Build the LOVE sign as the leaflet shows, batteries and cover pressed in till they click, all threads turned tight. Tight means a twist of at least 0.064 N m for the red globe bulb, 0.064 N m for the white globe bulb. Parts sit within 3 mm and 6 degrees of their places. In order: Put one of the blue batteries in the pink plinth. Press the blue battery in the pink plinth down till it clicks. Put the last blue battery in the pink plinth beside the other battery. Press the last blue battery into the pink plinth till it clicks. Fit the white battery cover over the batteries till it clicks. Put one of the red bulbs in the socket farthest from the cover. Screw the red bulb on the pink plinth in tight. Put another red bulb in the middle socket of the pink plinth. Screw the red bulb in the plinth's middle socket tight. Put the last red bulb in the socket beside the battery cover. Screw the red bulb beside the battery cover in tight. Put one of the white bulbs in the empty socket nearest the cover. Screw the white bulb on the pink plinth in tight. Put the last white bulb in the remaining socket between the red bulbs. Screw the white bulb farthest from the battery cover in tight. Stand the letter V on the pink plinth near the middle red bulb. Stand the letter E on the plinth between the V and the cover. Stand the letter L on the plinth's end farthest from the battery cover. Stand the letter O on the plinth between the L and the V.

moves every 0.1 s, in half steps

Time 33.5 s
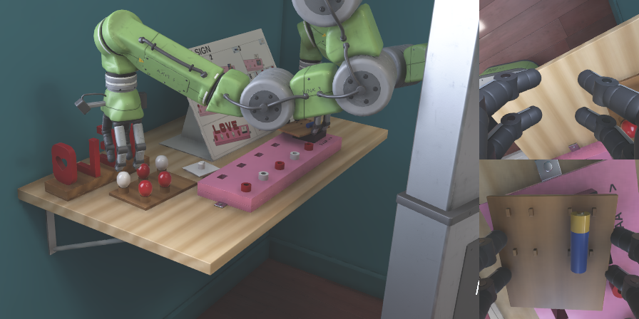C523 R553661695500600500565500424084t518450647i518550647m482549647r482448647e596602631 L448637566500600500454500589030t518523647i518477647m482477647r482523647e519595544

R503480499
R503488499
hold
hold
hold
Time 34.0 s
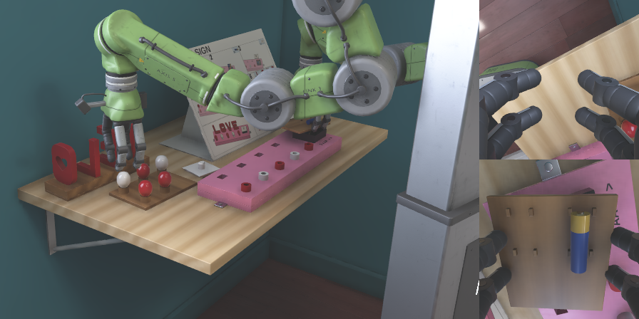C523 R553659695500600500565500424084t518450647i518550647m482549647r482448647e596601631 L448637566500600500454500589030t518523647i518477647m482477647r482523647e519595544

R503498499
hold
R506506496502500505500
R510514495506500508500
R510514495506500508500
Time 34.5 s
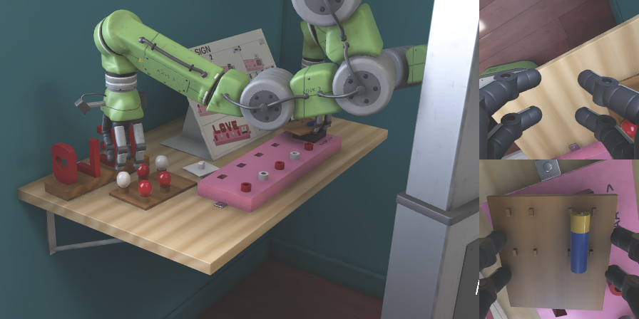C523 R553660695497600501565502424084t518450647i518550647m482549647r482448647e598603629 L448637566500600500454500589030t518523647i518477647m482477647r482523647e519595544

R508508496504500508500
R505504498502500505500
hold
hold
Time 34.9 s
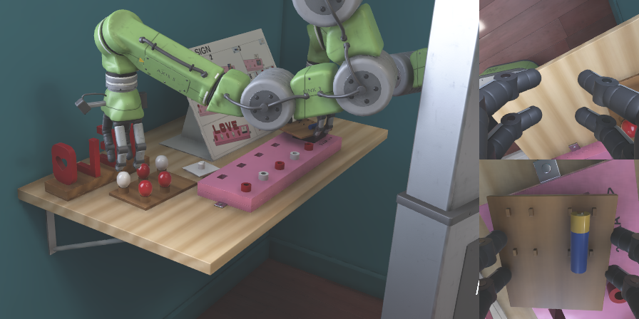C523 R554662695493600504564507424084t518450647i518550647m482549647r482448647e600605627 L448637566500600500454500589030t518523647i518477647m482477647r482523647e519595544

hold
Rt500507500i500489500m500488500r500514500
Rt500499500i500500501m500500501r500500499
Ri500501500m500501500r500499500
Rt500498500i500502500m500502500r500498500
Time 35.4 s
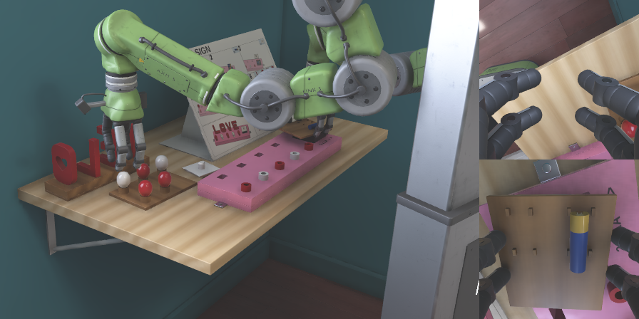C523 R554662695493600504564507424086t518449647i518551648m482550648r482447647e600604627 L448637566500600500454500589030t518523647i518477647m482477647r482523647e519595544

Rt500497500i500502500m500502500r500497501
Rt500497500i500503500m500503500r500497500
Rt500490500i500509500m500509500r500491500
Rt500484498i500513499m500513499r500487499
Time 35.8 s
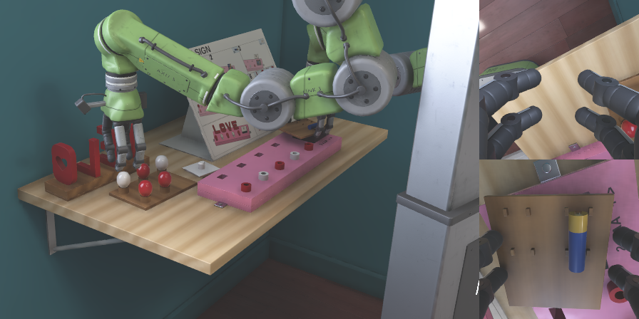C523 R554662695493600504564507424094t518444647i518554648m482554648r482443648e600605627 L448637566500600500454500589030t518523647i518477647m482477647r482523647e519595544

Rt500484498m500512499r500490499
Rt500493499i500507499r500496499
Rt500501501
Rr500501500
hold
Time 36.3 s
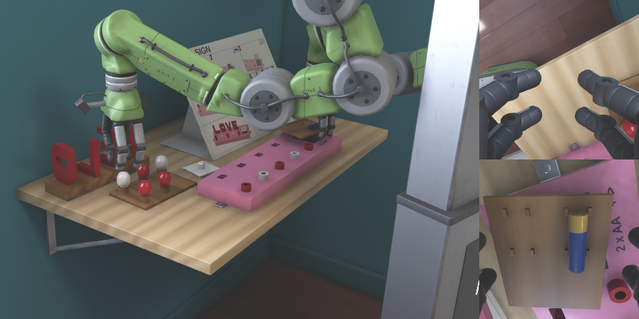C523 R554662695493600504564507424115t518434647i518565647m482566647r482434647e600605627 L448637566500600500454500589030t518523647i518477647m482477647r482523647e519595544

Rt500501500
Rt500501500
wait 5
R499500502499500497500
R495504507496500492500
R495506507497500490500
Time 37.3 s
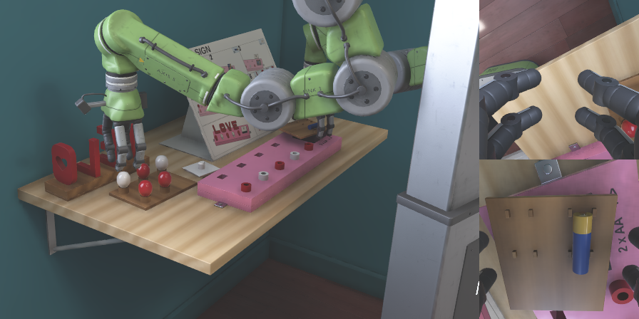C523 R554663696497600502565504424115t518434647i518566647m482566647r482434647e598604629 L448637566500600500454500589030t518523647i518477647m482477647r482523647e519595544

R497506503496500492500
R500504500496500494500
R503500499499500497500
hold
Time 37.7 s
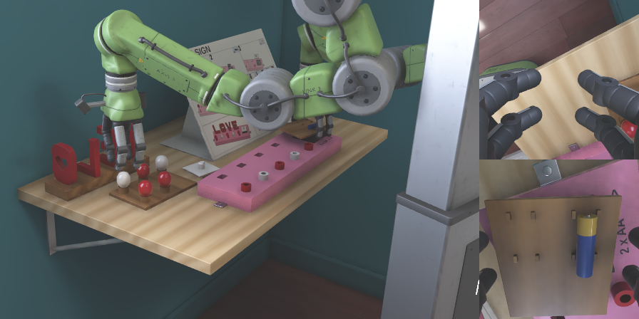C523 R553664696500600500565500424115t518434647i518566647m482566647r482434647e596603631 L448637566500600500454500589030t518523647i518477647m482477647r482523647e519595544

hold
hold
R492500493
R483502488500498500500
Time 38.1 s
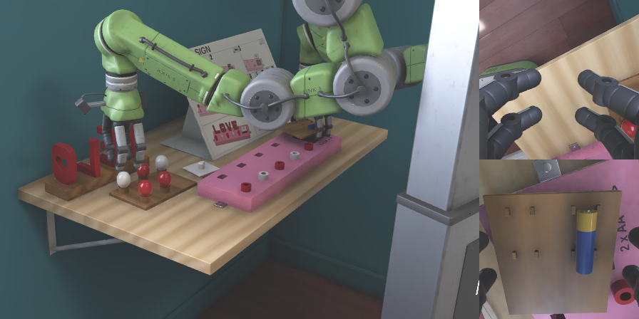C523 R552664695500600500565500424115t518434647i518566647m482566647r482434647e596603631 L448637566500600500454500589030t518523647i518477647m482477647r482523647e519595544

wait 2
R501498498
hold
Rt500503500i500498500m500498500r500503500
Rt500505500i500496500m500495500r500505500
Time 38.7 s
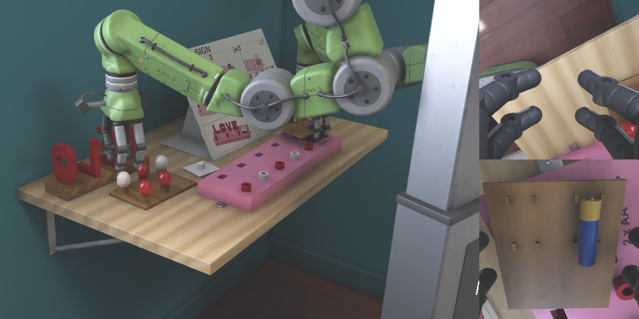C523 R551664694500600500565500424114t518435647i518565647m482565647r482434647e595603631 L448637566500600500454500589030t518523647i518477647m482477647r482523647e519595544

Ri500496500r500505500
Rt500503500i500496500m500496500r500505500
Rt500502500i500496500m500496500r500505500
Ri500496500m500495500r500505500
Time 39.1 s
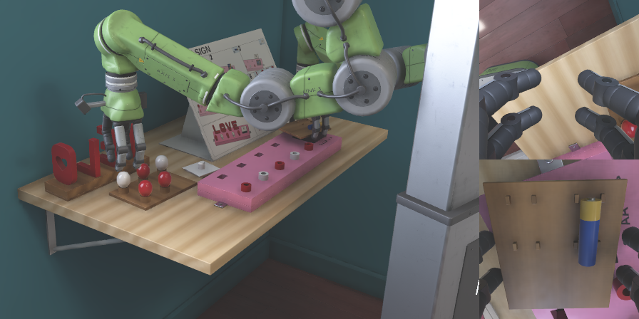C523 R551664694500600500565500424103t518440647i518559647m482559647r482441647e595603631 L448637566500600500454500589030t518523647i518477647m482477647r482523647e519595544

Rt500502500i500496500r500505500
Rt500503500i500496500m500495500r500505500
Rt500503500i500496500m500500499r500501500
Rt500503500i500501500m500501500r500499500
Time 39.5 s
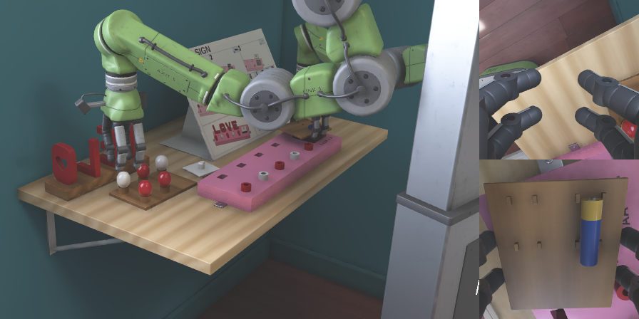C523 R551664694500600500565500424098t518443647i518556647m482557646r482443646e595603631 L448637566500600500454500589030t518523647i518477647m482477647r482523647e519595544

Rt500501500i500496500m500495501r500505501
Rt500507501i500487501m500485502r500515501
Rt500513501i500477501m500477501r500523501
Rt500515501i500477500m500477500r500524500
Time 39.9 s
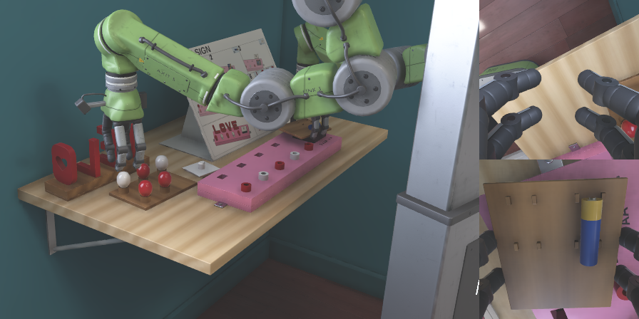C523 R551664694500600500565500424095t518444647i518555647m482555647r482444647e595603631 L448637566500600500454500589030t518523647i518477647m482477647r482523647e519595544

Rr500524500
hold
Rr500525500
hold
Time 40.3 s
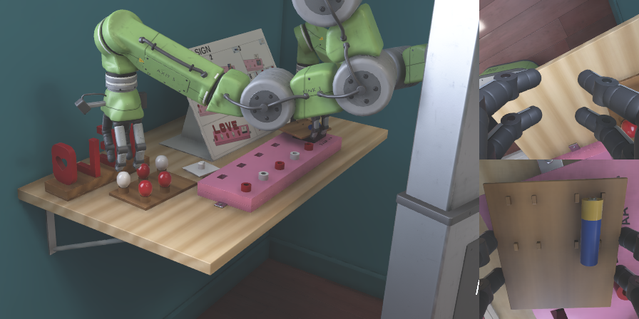C523 R551664694500600500565500424094t518444647i518554647m482555647r482444647e595603631 L448637566500600500454500589030t518523647i518477647m482477647r482523647e519595544

hold
hold
hold
R503494499
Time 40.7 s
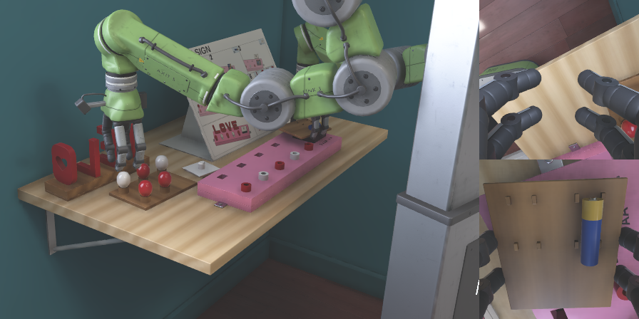C523 R551664694500600500565500424094t518444647i518554647m482555647r482444647e595603631 L448637566500600500454500589030t518523647i518477647m482477647r482523647e519595544

R503490499
R502484501
R500480500
R501486498
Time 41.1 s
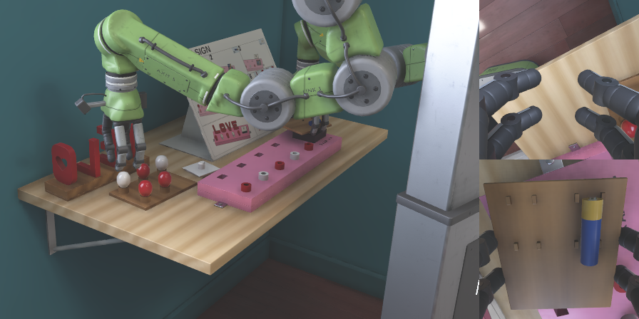C523 R551661694500600500565500424094t518444647i518554647m482555647r482444647e595602631 L448637566500600500454500589030t518523647i518477647m482477647r482523647e519595544

R503494499
hold
hold
R505494504500514500500
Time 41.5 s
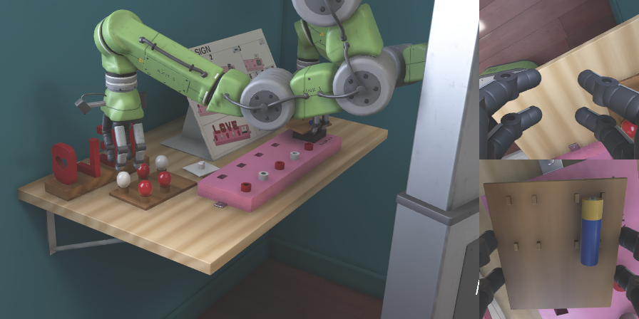C523 R551661694500600500564500423094t518444647i518554647m482555647r482444647e595602631 L448637566500600500454500589030t518523647i518477647m482477647r482523647e519595544

R511488512500528500500
R516484522500540500500
R521484531500552500500
R526486536500562500500
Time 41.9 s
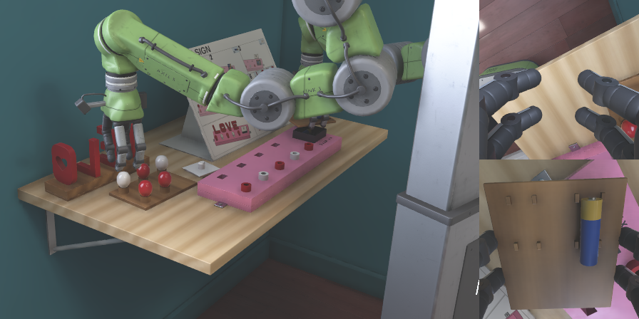C523 R555658700500600500535500406094t518444647i518554647m482555647r482444647e595601634 L448637566500600500454500589030t518523647i518477647m482477647r482523647e519595544

R528484541502568501500
R528488541500570500500
R528490541500570500500
R527492539501570498500
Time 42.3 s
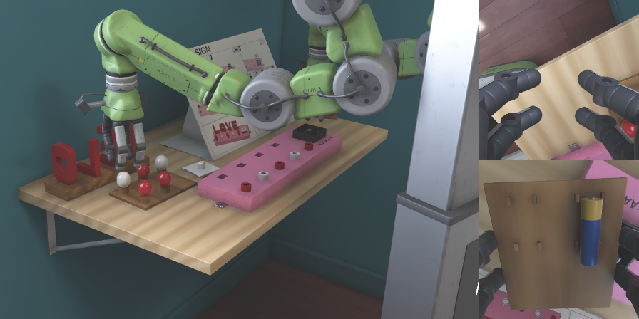C523 R560656709500600500483500402094t518444647i518554647m482555647r482444647e595601640 L448637566500600500454500589030t518523647i518477647m482477647r482523647e519595544

R525492538503570499500
R523494538502570501500
R521496537500570500500
R522498535500570500500e500486530
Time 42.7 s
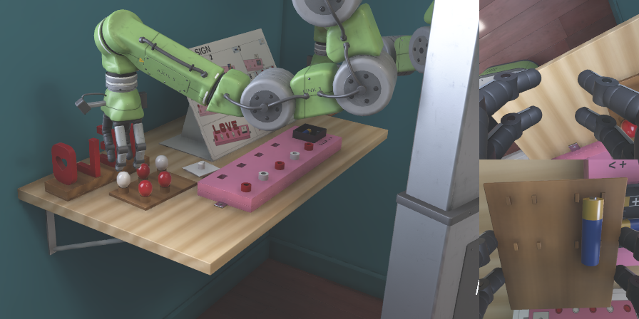C523 R565655718500600500435500424094t518444647i518554647m482555647r482444647e596600646 L448637566500600500454500589030t518523647i518477647m482477647r482523647e519595544

R520500534502572501500e501490528 Le497496501
R518502534502572501500
R515506531500572500500
R515506531502570501500
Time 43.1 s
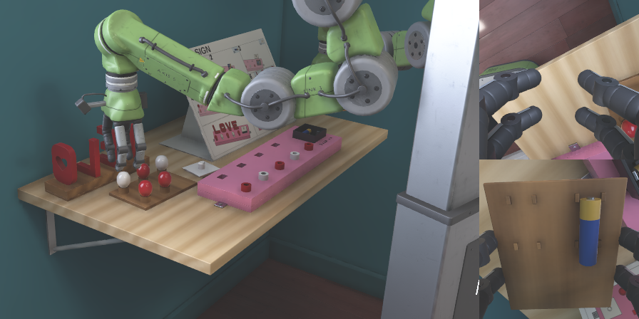C523 R569656725500600500405500468094t518444647i518554647m482555647r482444647e596598652 L448637566500600500454500589030t518523647i518477647m482477647r482523647e519595544

R514510528502570501500
R512512525502572501500
R509516524500572500500
R507522522500570500500
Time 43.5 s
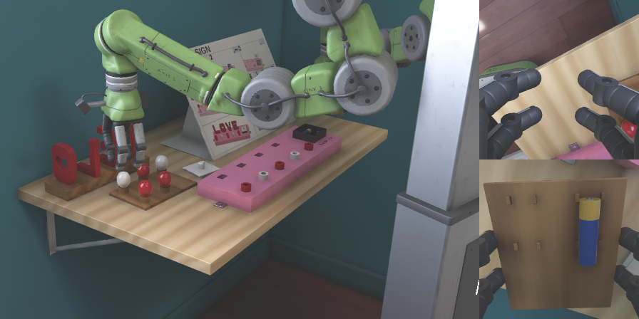C523 R571659730500600500401500515094t518444647i518554647m482555647r482444647e596598657 L448637566500600500454500589030t518523647i518477647m482477647r482523647e519595544

R504528520502568501500
R503540516502554501500
R500550513502538501500
R500548506502520501500
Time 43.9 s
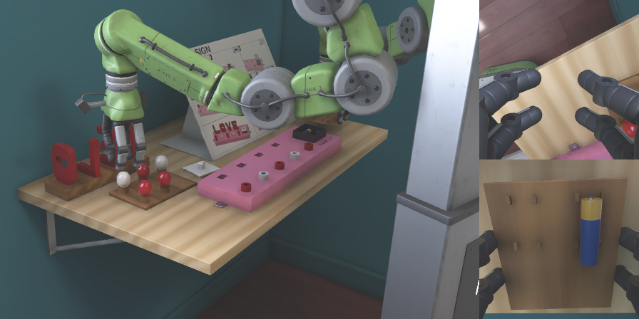C523 R571670735500600500416500555094t518444647i518554647m482555647r482444647e595598662 L448637566500600500454500589030t518523647i518477647m482477647r482523647e519595544

R499538502
R501528498e497490508
R501516498e497488508
R501512496e498494506
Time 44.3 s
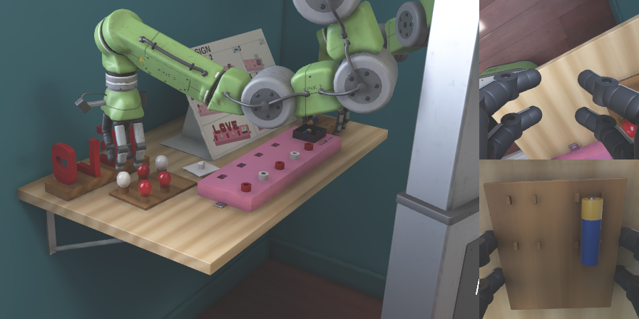C523 R571676735500600500417500555094t518444647i518554647m482555647r482444647e595596663 L448636566500600500454500589030t518523647i518477647m482477647r482523647e519594544

R501510496500500500500e499498504
R501504498e499496504
Re499498502
hold
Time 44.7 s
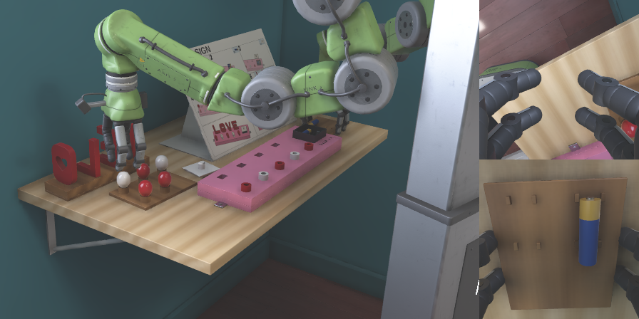C523 R571677735500600500417500555094t518444647i518554647m482555647r482444647e595596663 L448637566500600500454500589030t518523647i518477647m482477647r482523647e519595544

hold
R501502498t500511500i500483500m500484500r500519500
Rt500504501i500494501m500495501r500506501
Rt500499500i500501500m500501500r500499500
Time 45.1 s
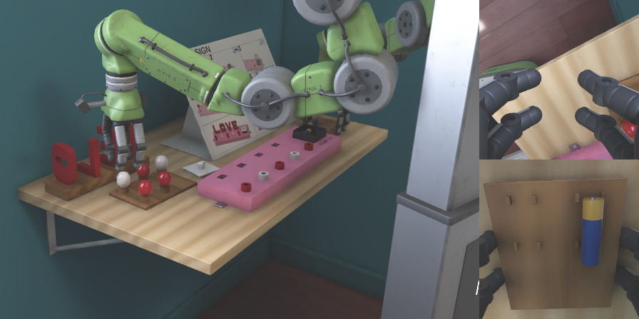C523 R571677735500600500417500555096t518443647i518555647m482556647r482444647e595596664 L448636566500600500454500589030t518523647i518477647m482477647r482523647e519595544

Ri500501500m500501500
R501498496t500498500i500502500m500502500r500498500
R501490496t500498500i500502500m500502500r500498500
R501478498t500496500i500504500m500504500r500496500
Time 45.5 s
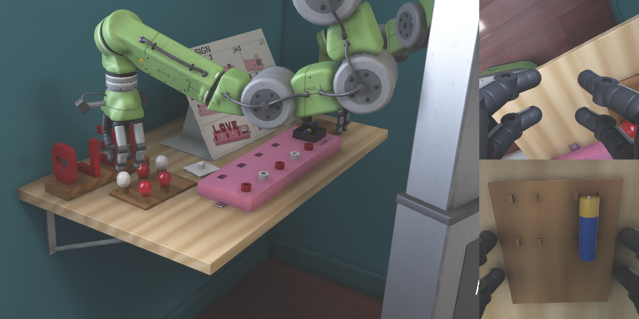C523 R571676735500600500417500555101t518441647i518557647m482558647r482441647e595597663 L448637566500600500454500589030t518523647i518477647m482477647r482523647e519595544

R501468498i500504500r500497500
R501466496
R501466496
R501478498i500501500
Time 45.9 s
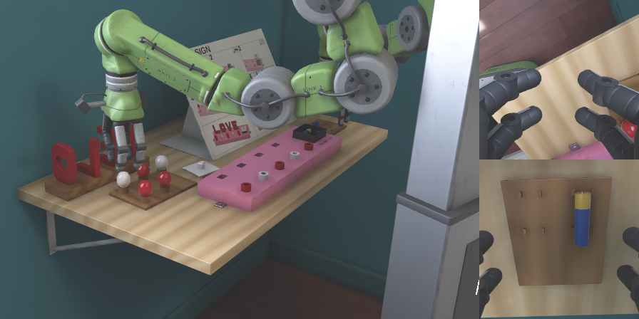C523 R571669735500600500417500555107t518438647i518561647m482561647r482439647e595597662 L448636566500600500454500589030t518523647i518477647m482477647r482523647e519595544

Rt500501500m500501500
hold
hold
R501496498t500503500i500498500m500498500r500502500
R498496495t500508500i500492500m500492500r500508500
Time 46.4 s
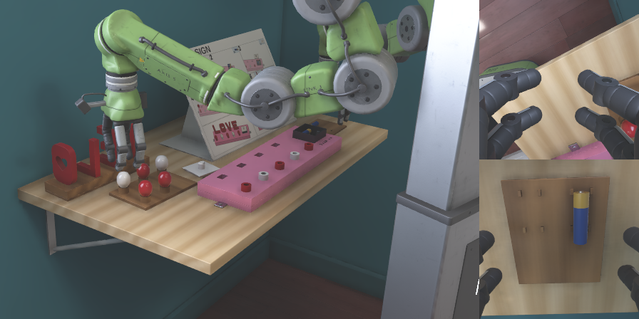C523 R571669735500600500417500555106t518439647i518561647m482561647r482439647e595596662 L448637566500600500454500589030t518523647i518477647m482477647r482523647e519595544

R496496494t500511500i500489500m500489500r500512500
R493494495t500509500i500489500m500489500r500512500
R492494497t500506500i500489500m500489500r500512500
R491494495t500504500i500489500m500489500r500512500
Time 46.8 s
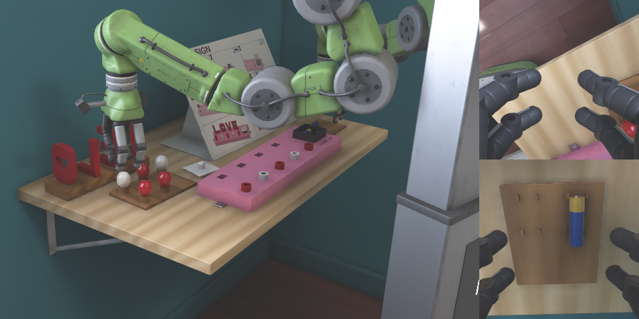C523 R570668735500600500417500555084t518450647i518550647m482550647r482451647e594596662 L448636566500600500454500589030t518523647i518477647m482477647r482523647e519595544

R491492495t500504500i500488500m500489500r500512500
R489492494t500506500i500488500m500488500r500512500
R489492494t500508500i500488500m500488500r500512500
R489492494t500509500i500488500m500488500r500512500
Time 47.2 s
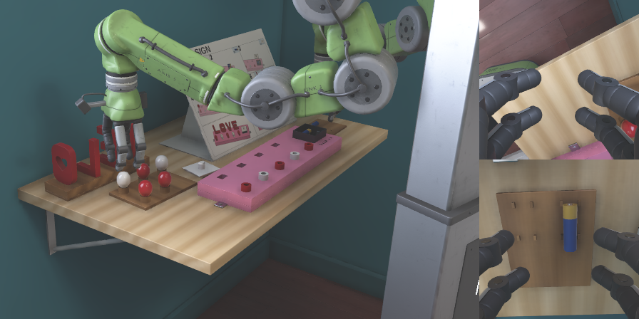C523 R567667734500600500417500555062t518457647i518535647m482535647r482466647e593596661 L448637566500600500454500589030t518523647i518477647m482477647r482523647e519595544

R489492494499498502500t500510500i500488500m500488500r500512500
R487494494t500512500i500493500m500489500r500505500
R489498494t500512500i500494500m500494500r500505500
R491500495t500513500i500496500m500496500r500503500
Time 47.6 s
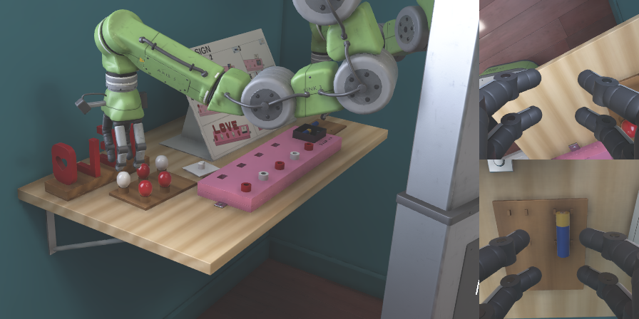C523 R564666733500600500416500555038t518471647i518524647m482523647r482476647e592596661 L448637566500600500454500589030t518523647i518477647m482477647r482523647e519595544

R493504495t500504498i500492498m500493498r500509498
R497504497t500503500i500498500m500499500r500502500
R499504497t500502500
R501504498
